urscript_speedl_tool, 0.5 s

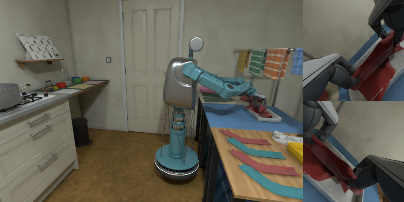R 918 450 1323, 16 99 -3, 98 -16 -12, 1, tips 12 35 125, 22 49 125, 4 53 125. L 946 447 1480, 15 99 -3, -95 15 26, 0, tips 15 -37 124, 21 -51 125, 4 -48 125. Base. Camera 1322, 0 29 96, 100 0 0

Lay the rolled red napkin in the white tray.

speedl(in_tool([-0.002, 0.023, 0.036, -0.02, 0.00, 0.00]), a=5) # right
rq_move(255) # right
set_thumb([0.001, 0.001, 0.001]) # right
set_index([-0.001, -0.002, -0.001]) # right
set_middle([0.000, -0.003, 0.000]) # right
speedl(in_tool([-0.002, -0.024, 0.036, 0.03, 0.00, 0.00]), a=5) # left
rq_move(255) # left
set_thumb([0.000, 0.000, 0.000]) # left
set_index([0.000, 0.000, 0.000]) # left
set_middle([0.000, 0.000, 0.000]) # left
set_base([0.000, 0.000, 0.000])
